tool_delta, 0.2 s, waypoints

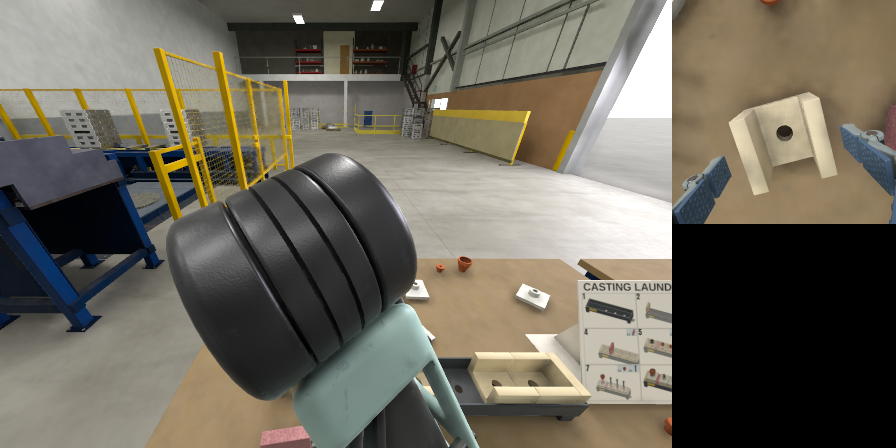R -118 567 360, 0 100 0, 43 0 -90, 120. Base. Camera 652, 0 46 89, 100 0 0

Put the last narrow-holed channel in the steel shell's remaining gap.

R502501517500500500488 B500500500
